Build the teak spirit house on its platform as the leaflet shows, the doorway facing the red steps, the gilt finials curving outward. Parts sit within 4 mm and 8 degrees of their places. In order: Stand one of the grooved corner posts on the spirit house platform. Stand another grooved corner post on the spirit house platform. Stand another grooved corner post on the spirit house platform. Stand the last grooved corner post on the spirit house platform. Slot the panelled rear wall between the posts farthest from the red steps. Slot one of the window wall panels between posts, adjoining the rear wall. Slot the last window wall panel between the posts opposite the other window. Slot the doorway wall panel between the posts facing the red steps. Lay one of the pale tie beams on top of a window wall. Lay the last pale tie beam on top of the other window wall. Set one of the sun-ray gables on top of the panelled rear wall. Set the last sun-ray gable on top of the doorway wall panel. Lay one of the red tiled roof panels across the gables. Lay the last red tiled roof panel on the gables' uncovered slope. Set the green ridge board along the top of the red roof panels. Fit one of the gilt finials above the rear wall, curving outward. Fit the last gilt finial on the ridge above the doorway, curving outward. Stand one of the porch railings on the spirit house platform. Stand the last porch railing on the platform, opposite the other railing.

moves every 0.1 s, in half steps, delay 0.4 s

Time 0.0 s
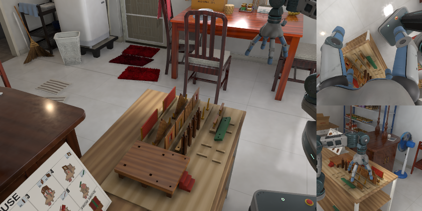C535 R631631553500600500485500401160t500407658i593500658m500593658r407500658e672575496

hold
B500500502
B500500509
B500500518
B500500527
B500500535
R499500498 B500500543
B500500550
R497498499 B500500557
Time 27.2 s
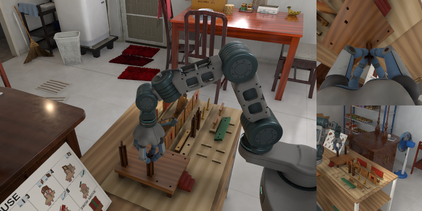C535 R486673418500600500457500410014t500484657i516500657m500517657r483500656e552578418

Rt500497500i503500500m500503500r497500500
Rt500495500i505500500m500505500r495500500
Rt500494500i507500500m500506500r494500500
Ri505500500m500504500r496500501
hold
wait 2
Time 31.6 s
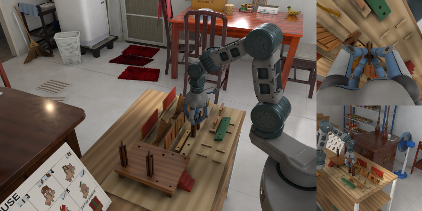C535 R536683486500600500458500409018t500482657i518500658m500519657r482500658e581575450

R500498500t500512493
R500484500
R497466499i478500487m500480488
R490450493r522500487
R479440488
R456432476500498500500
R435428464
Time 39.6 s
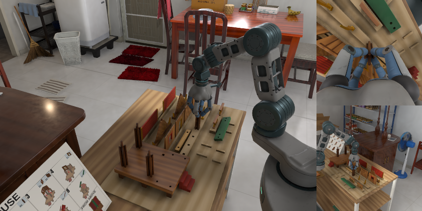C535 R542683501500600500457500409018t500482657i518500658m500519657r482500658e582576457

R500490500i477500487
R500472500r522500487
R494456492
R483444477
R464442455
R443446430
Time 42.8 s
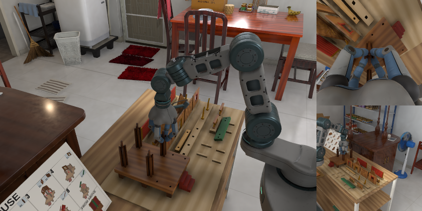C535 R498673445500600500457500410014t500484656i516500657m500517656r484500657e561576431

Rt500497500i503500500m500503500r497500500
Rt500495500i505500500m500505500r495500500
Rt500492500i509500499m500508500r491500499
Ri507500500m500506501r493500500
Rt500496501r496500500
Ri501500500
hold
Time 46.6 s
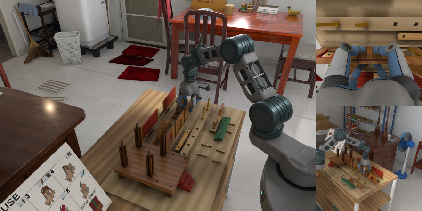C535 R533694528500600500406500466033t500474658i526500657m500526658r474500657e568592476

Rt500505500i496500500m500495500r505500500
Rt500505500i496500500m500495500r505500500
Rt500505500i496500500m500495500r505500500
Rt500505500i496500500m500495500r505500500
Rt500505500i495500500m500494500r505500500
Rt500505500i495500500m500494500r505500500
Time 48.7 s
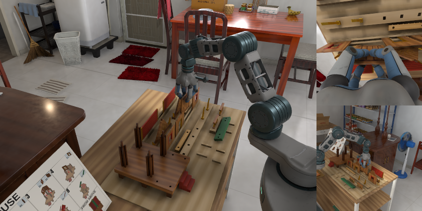C535 R527677525499600500403500477007t500487657i514500656m500513657r486500657e569588471

R436440415500498500500
R434444411499496498500
R434446411498494501500
R433448410498492501500
R435450409500492500500
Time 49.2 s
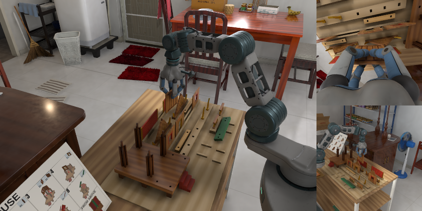C535 R508658504500600500401500483007t500487657i514500656m500513657r486500657e562583458

R433454408500492500500
R432458406499492498500
R434462405499492498500
R431470404500492500500
R431482404500492500500
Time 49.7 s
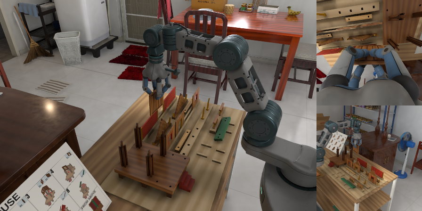C535 R490644480500600500403500477007t500487657i514500656m500513657r486500657e554582445

R434506407500492500500
R443526421500492500500
R464534451
R482532480499498503500
R496518495
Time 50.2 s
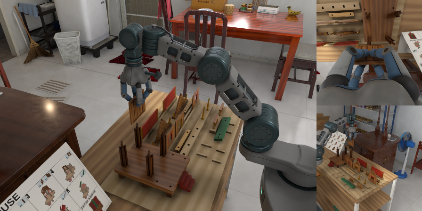C535 R472636454501600500405501470007t500487657i514500656m500513657r486500657e540589435

R500506500
hold
hold
R499514503500502500500
R499528503
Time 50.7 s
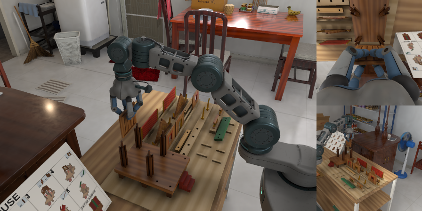C535 R465643445500600500406500467007t500487657i514500656m500513657r486500657e534592429

R498536501500502500500
R500536500e504500509
R500536500e504500509
R501534502
R502540499
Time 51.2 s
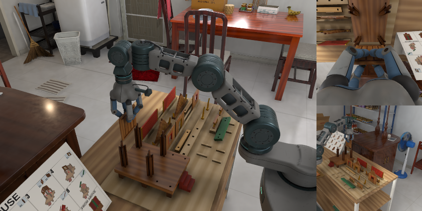C535 R465647445500600500405500468007t500487657i514500656m500513657r486500657e534592429

R501548497
R500562500
R500572500
R501574502
R501564502
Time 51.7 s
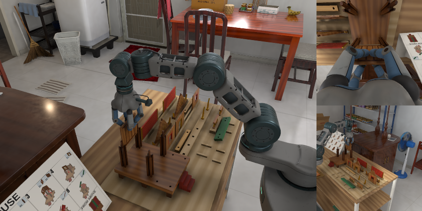C535 R465658445500600500405500468007t500487657i514500656m500513657r486500657e535592430

R501548502t500513493m499478486r522500486
R502532499
R500514500
R500504500m499478487r522500487
R500502500
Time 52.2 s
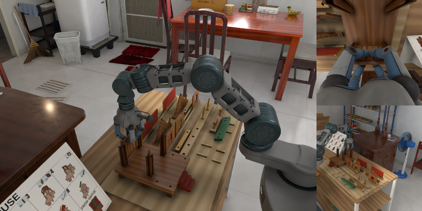C535 R465676445500600500405500468007t500487657i514500656m500513657r486500657e534594431

hold
Rt500510495i486500492m499483490r517500490
Rt500503498i495500497m500494497r506500497
Rt500499500i501500500m500501500r499500500
Rt500497500i503500500m500503500r497500500
Rt500495500i505500500m500505500r495500500
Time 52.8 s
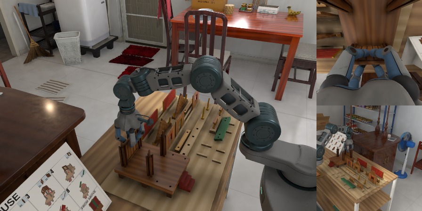C535 R465679445500600500405500468008t500486657i515500656m500514657r486500657e533595431

Rt500489500i512500500m500512500r489500500
Rt500488500i513500501m500512500r488500500
Rt500493500i506500501m500508500r493500500
Rm500502500
Rt500501500
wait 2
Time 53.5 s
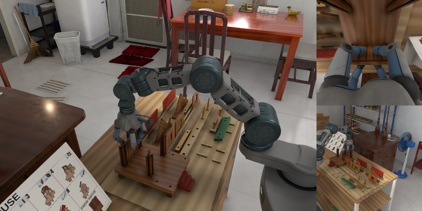C535 R465679445500600500405500468032t500474657i527500657m500525657r474500657e533595431

R500496500
R500482500
R500466500
R500448500
R503434501
R519432507499498498500
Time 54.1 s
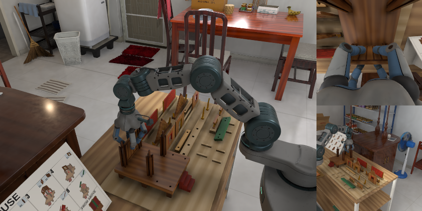C535 R465678445500600500405500468033t500474657i526500657m500526657r473500657e533595431

R539438517499496498500
R566458533500496500500
R583480545500496500500
R592510556
R591534561499500498500
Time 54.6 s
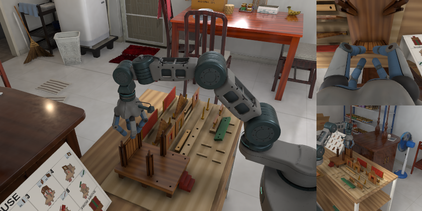C535 R467663446500600500405500467033t500474657i526500657m500526657r473500657e537591431

R589548562499502498500
R585554560
R575562551
R560564543
R537562527
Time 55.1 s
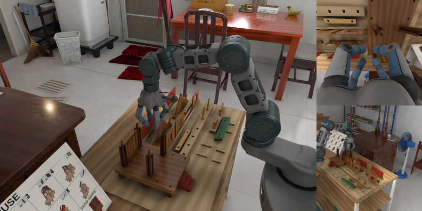C535 R490664460500600500406500466033t500474657i526500657m500526657r473500657e555580437

R519558513
R506550504
R503538501
R500520500
R500506500
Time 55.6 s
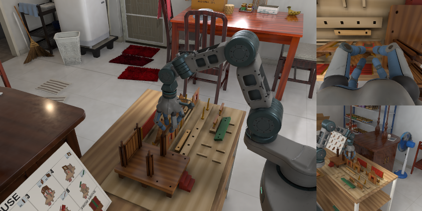C535 R506681471500600499406500466033t500474657i526500657m500526657r473500657e562579444

hold
hold
Rt500504500i495500500m500495500r504500500
hold
Ri495500500m500495500r504500500
Rt500504500i495500500m500495500r504500500
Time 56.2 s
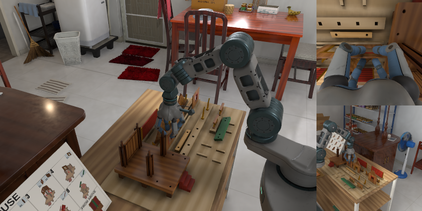C535 R506687471500600500406500466033t500474657i526500657m500526657r473500657e559581446

Ri495500500m500495500r504500500
Rt500504500i495500500m500495500r504500500
Rt500504500i495500500m500495500r504500500
Rt500504500i495500500m500495500r504500500
Rt500504501i499500500m500499500r504500501
Rt500504500i501500499m500501499r504500500
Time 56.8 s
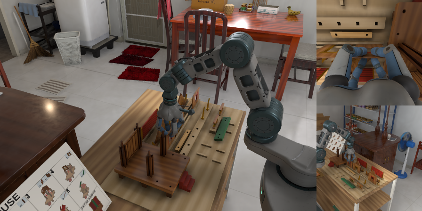C535 R506687471500600500406500466020t500480657i519500657m500519657r479500657e559581446

Rt500500499i497500499m500497499r501500500
Rt500505497i488500495m500488495r509500495
Rt500510494i480500490m500479490r517500490
Rt500514492i476500486m500476486r522500486
R500490500r520500488
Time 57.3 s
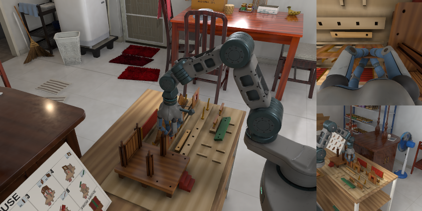C535 R506687471500600500406500466013t500485658i516500658m500516658r484500658e559581446

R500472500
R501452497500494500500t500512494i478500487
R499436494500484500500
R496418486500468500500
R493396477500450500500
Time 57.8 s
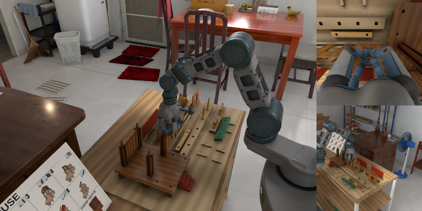C535 R506686471500600500406500466008t500486656i513500657m500513657r486500656e560580446

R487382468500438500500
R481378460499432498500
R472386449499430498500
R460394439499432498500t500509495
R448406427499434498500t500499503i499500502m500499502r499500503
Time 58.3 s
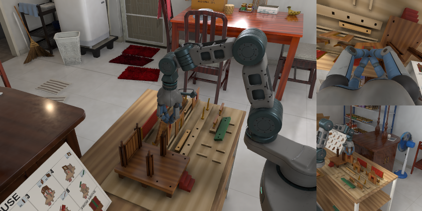C535 R505664467499600500420499441007t500487656i513500657m500513657r487500656e568576441

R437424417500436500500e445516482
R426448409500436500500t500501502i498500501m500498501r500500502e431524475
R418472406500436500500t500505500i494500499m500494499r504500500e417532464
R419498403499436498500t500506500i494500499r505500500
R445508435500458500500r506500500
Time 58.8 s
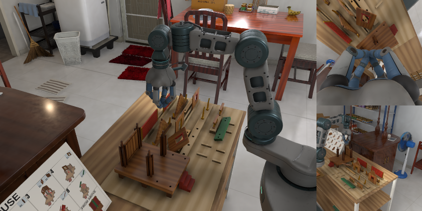C535 R495635452500600500469500405004t500488656i511500657m500511657r489500656e567575435

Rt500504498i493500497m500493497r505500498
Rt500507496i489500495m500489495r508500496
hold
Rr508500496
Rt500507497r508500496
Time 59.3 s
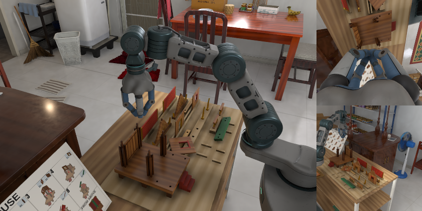C535 R478631431501600500516500401003t500489660i511500660m500511660r488500660e548583427

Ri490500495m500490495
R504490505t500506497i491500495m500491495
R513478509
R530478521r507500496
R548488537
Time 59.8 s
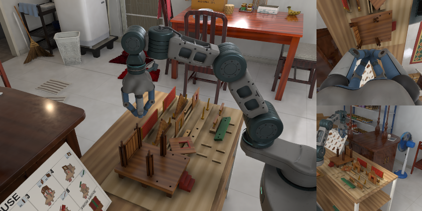C535 R478630432500600500516500401002t500490659i511500660m500510659r489500659e548582427

R559512545501500502500
R559536545
R554552541501502502500t500505497
R551560538i492500496m500492496
R547564535502500504500
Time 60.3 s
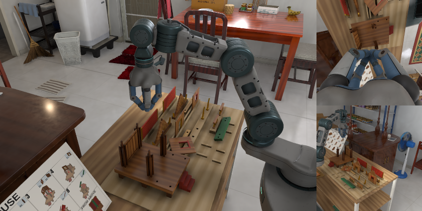C535 R486627437499600500516500401002t500490659i511500659m500510659r489500659e554580430

R546566536502500504500r506500496
R545568534502500504500t500505497
R544568532502500504500
R543568531
R541570532504500503500
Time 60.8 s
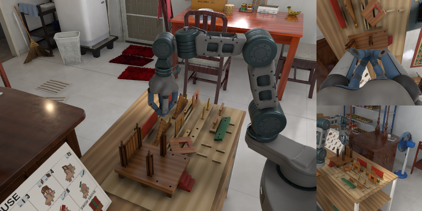C535 R500643448497600501516502401002t500490658i511500659m500511659r489500659e572574436

R541572532504500503500t500504498i493500496m500493496r506500497
R540570530502502504500
R540570530502502504500
R541572532502500504500i493500496m500493496
R540572530498500505500
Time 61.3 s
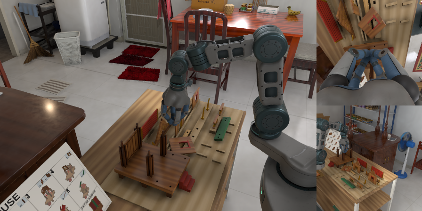C535 R511662457494600503516504401002t500490658i511500659m500510659r489500658e581573439

R539572531496500506500
R539572531494500507500
R538572529494500507500
R532562525496500506500
R523548516t500503497i494500496
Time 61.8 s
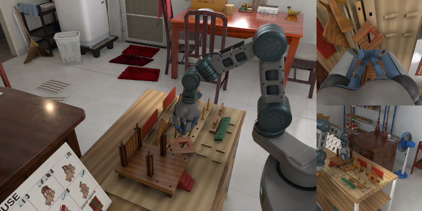C535 R522682465491600503515504401002t500489658i511500659m500511659r489500658e583574444

R512528507m500494496
R505510502
Rr505500497
hold
Rt500499500i502500500m500499499r499500500
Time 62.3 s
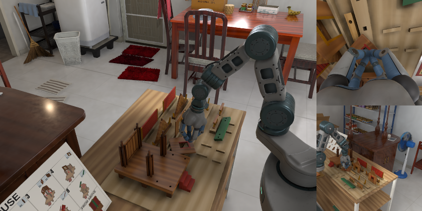C535 R530698471486599499515502401002t500489658i511500658m500511659r489500658e580577452

Rt500495502i503500500m500504502r498500501
Rt500474508i535500509m500525507r466500509
Rt500443508i574500504m500558507r430500505
Rt500431501i594500488m500569501r399500482
Rt500445494i576500478m500556496r417500474
Rt500470492i549500474m500533493
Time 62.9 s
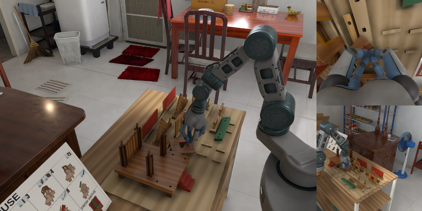C535 R530698471486599500515502401009t500486658i514500658m500513659r487500658e580577453

Rt500487494m500519493
Rt500495497r491500492
Rt500499498i506500494m500504497
Rt500512500m500490499
Rr499500499
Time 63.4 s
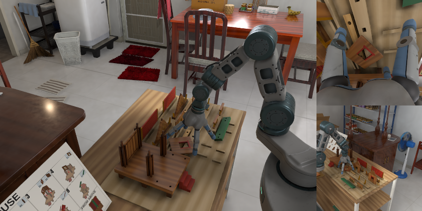C535 R530698471486599500515502401159t500408659i616500645m500587661r381500643e580577453

Rt500511500m500490500
Rt500511499m500490499
Rt500511500m500489500
Rt500510500m500489500
Rt500505500m500496500
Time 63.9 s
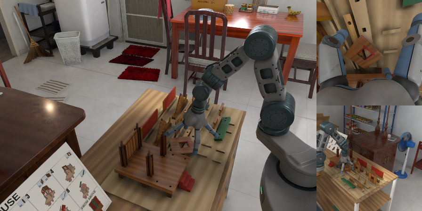C535 R530698471486599500515502401148t500417658i624500638m500584658r376500638e580577453

Rm500496500
Rt500503500i499500501m500496500r501500501
Rt500508500i497500503m500487500r504500504
Rt500503500i499500500m500496500r501500501
Rt500497500m500502500r499500499
Rt500495500r498500498
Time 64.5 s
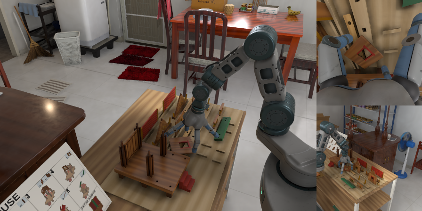C535 R530698471486599500515502401122t500430657i624500638m500571658r376500638e580577453

Ri501500499
hold
R498508501
R498518501498500501500
R498524501
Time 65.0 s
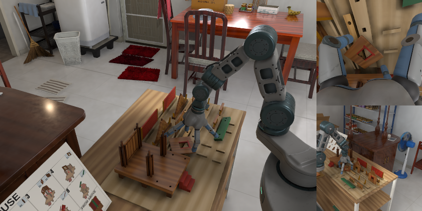C535 R530698471486599500515502401118t500431658i623500639m500569658r376500638e580577453

R500526500
R500526500
R500526500
R500518500
hold
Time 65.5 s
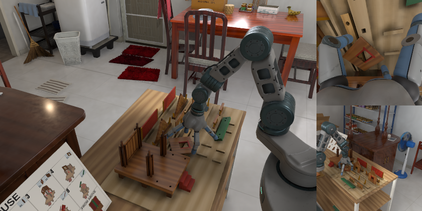C535 R530702471486599499515501401119t500431658i624500638m500569658r376500638e578579454

hold
Rt500501500
Rt500505500m500496500
hold
Rt500505500
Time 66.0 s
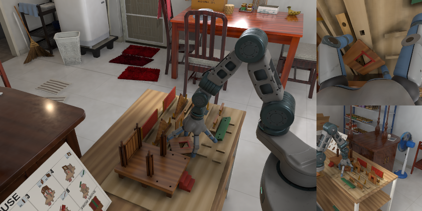C535 R530706471486599500515502401120t500431657i624500638m500569658r376500638e574581456

Rt500506500m500496499
Rt500506500m500496499
Rt500506501m500496500
Rt500506500m500495500
Rm500494500
Rt500502500m500497500r501500501
Ri498500502m500496500r504500503
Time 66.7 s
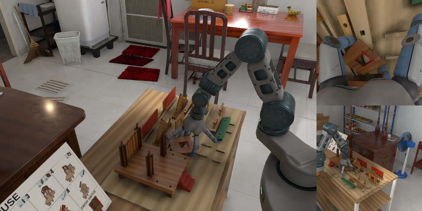C535 R530706471486599500515502401107t500437657i624500638m500563657r376500638e574581456

Ri497500502r505500505
Ri497500503r506500505
Ri497500503m500497500
Ri495500504
Ri498500502r502500501
hold
Ri499500501r501500501
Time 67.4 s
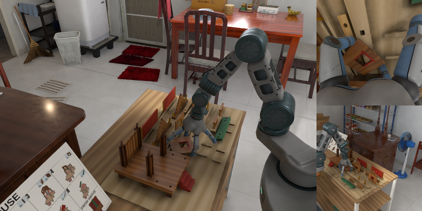C535 R530706471486599500515502401105t500438657i621500641m500562657r381500643e574581456

Ri500500499
hold
hold
Ri498500502
Ri499500501
hold
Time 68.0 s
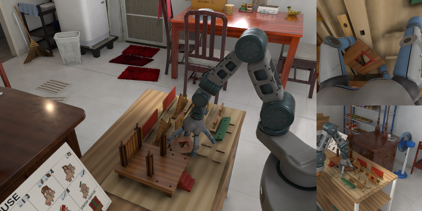C535 R530706471486599500515502401105t500438657i618500644m500562657r384500645e574581456

Ri499500501
hold
R500496500
R502486499
R500476500
R500472500
R500472500
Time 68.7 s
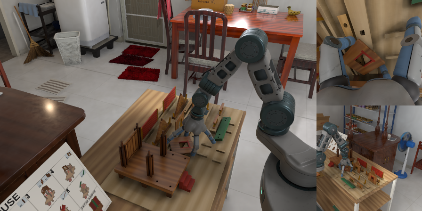C535 R530706471486599500515502401105t500438657i617500644m500562657r384500645e574581456

R500474500
R500474500
R500472500
R500472500
R500474500
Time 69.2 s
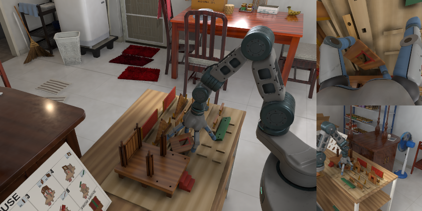C535 R530700471486599499515501401105t500438657i616500645m500562657r384500645e578578454

R500474500
R500474500
R500472500
R500472500
R500472500
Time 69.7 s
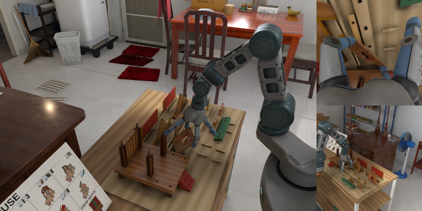C535 R530693471486599499515501401105t500438657i616500645m500562657r384500645e583576451

R500474500
R500474500
R500474500t500503500m500496500
R500474500t500503500m500497500
R500476500t500503500m500497500
